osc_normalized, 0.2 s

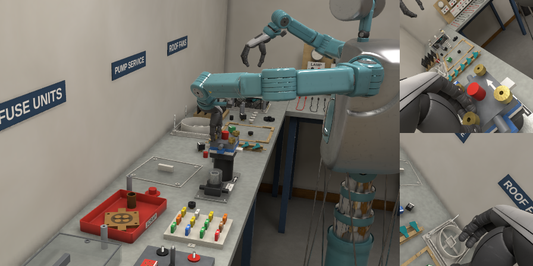R 472 -339 345, 1 0 -100, 97 26 0, 36, tips 14 21 124, 24 72 125, 6 73 125. L 515 199 179, -1 1 -100, 1 100 1, 16, tips 15 -30 124, 24 -60 125, 6 -61 125. Base. Camera 190 1695 699, 23 -92 -32, -97 -26 4

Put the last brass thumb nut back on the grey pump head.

[0.000, 0.000, 0.000, 0.000, 0.000, 0.000, 0.25, 0.000, 0.000, 0.000, 0.000, 0.000, 0.000, 0.000, 0.000, 0.000, -0.002, 0.004, -0.001, -0.001, 0.010, -0.643, 0.97, 0.000, 0.000, 0.000, 0.000, 0.000, 0.000, 0.000, 0.000, 0.000, 0.000, 0.000, 0.000]
